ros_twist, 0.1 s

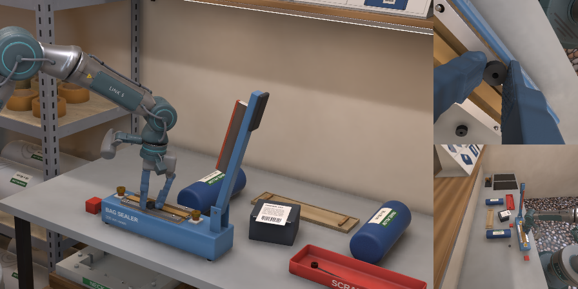R 376 -393 96, -5 11 -99, -37 92 12, 22. Base. Camera -1101 -1032 854, 90 28 -34, 31 -95 4

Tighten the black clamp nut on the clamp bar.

twist: {linear: {x: 0.025, y: 0.003, z: 0.000}, angular: {x: 0.01, y: -0.01, z: -2.12}}
gripper: {position: 0.000}
cmd_vel: {linear: {x: 0.000, y: 0.000}, angular: {z: 0.00}}
